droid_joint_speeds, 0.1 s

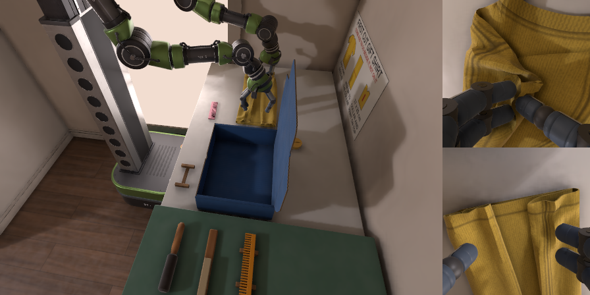R joints -15 14 78 -15 -54 -156, 605 -108 71, 0 0 -100, -100 8 0, 68, tips 0 -43 145, 12 42 146, -12 42 146. L joints -8 25 56 -11 -64 -158, 591 155 34, -35 -1 -94, 92 20 -34, 0, tips 0 8 142, 12 -9 144, -12 -8 144. Torso joints 740. Base. Camera 625 -883 730, -14 63 -76, 98 19 -2

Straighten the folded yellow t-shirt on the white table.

[0.00, 0.00, 0.00, 0.00, 0.00, 0.00, 0.46, 0.000, 0.000, 0.000, 0.000, 0.000, 0.000, 0.000, 0.000, 0.000, 0.01, 0.03, -0.02, 0.00, -0.01, -0.01, 0.79, 0.000, 0.013, 0.005, 0.000, -0.013, 0.003, 0.000, -0.017, 0.002, 0.000, 0.000, 0.000, 0.00]
